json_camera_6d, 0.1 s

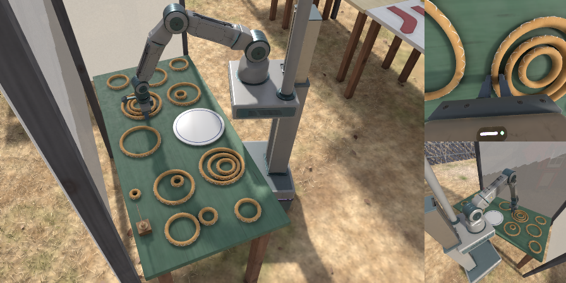R -341 -133 1714, -3 59 81, -37 -76 54, 16. Base. Camera 1207, 0 -66 -75
{"arm": {"position": [-0.341, -0.133, 1.714], "rotation": [-0.929, 0.278, -0.243, -0.368, -0.759, 0.538], "gripper": 0.016}, "base": [0.000, 0.000, 0.000]}

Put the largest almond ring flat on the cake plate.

{"arm": {"position": [-0.342, -0.145, 1.700], "rotation": [-0.930, 0.277, -0.243, -0.367, -0.761, 0.536], "gripper": 0.013}, "base": [0.000, 0.000, 0.000]}
